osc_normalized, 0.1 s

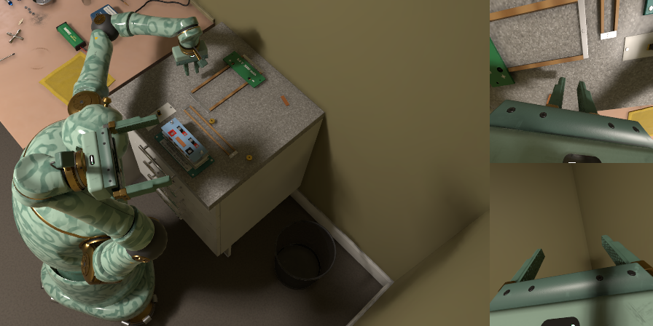R 349 -234 745, 99 3 10, 3 -100 -2, 110. L 486 431 73, 0 0 -100, -99 -13 0, 24. Base. Camera 378 -656 1508, 13 43 -89, 98 -22 4

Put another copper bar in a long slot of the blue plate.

[0.000, 0.000, 0.000, 0.000, 0.000, 0.000, -1.00, 0.049, 0.160, -0.023, -0.004, 0.008, -0.059, 0.56, 0.000, 0.000, 0.000]
